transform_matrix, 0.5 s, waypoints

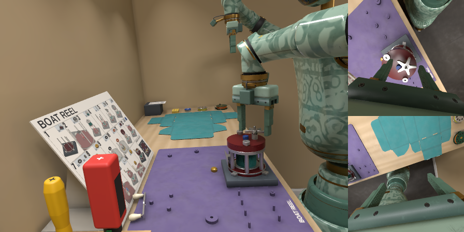R 391 -238 371, 0 0 -100, 0 -100 0, 110. L 364 266 150, 1 0 -100, -77 64 -1, 68. Base. Camera 446 907 358, 21 -95 -24, -98 -19 -10
right matrix: 1.000 0.000 -0.002 0.391 0.000 -1.000 0.001 -0.238 -0.002 -0.001 -1.000 0.371; gripper: 0.110
left matrix: -0.639 -0.769 0.007 0.364 -0.769 0.639 -0.003 0.266 -0.002 -0.008 -1.000 0.150; gripper: 0.068
base: 0.000 0.000 0.000

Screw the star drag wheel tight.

right matrix: 1.000 0.000 -0.001 0.391 0.000 -1.000 0.000 -0.237 -0.001 0.000 -1.000 0.371
left matrix: 0.458 -0.889 0.006 0.364 -0.889 -0.458 -0.001 0.266 0.004 -0.004 -1.000 0.150
